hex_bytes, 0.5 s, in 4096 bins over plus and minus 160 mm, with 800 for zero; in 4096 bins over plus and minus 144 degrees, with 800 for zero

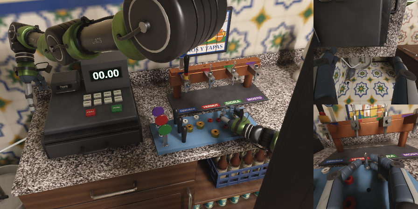R 295 720 894, -21 7 98, 98 0 21, 18, tips 0 -18 146, 12 17 146, -12 17 147. L -478 537 784, 0 100 0, 9 0 -100, 126, tips 0 75 145, 12 -74 147, -12 -74 147. Base. Camera 1687, -2 60 80, 100 4 0

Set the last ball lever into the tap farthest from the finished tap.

8087FA8A0800800800F5C8008668018007B38008007B18017FE7FC802800800800000800800800800800800800800800800800800
